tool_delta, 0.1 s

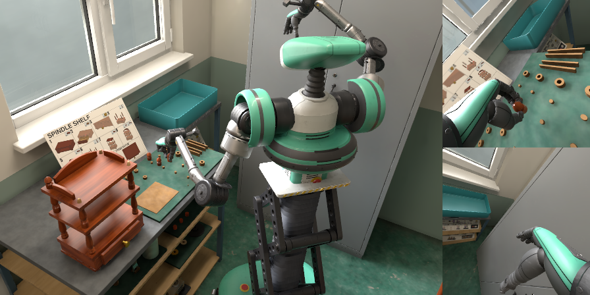R 335 542 1695, 0 100 0, -28 0 96, 96, tips 15 -12 123, 21 106 124, 4 106 125, -13 107 122, -28 104 102. L -206 1016 1388, -6 100 4, 50 6 -86, 13, tips 14 -33 124, 24 -62 125, 6 -58 125, -10 -42 58, -21 -41 52. Base. Camera 1112, 2 57 82, 100 -3 0

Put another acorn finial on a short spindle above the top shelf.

R500500500 L478518471511497500487t501494498i499503499m500502499r500500501l501500500
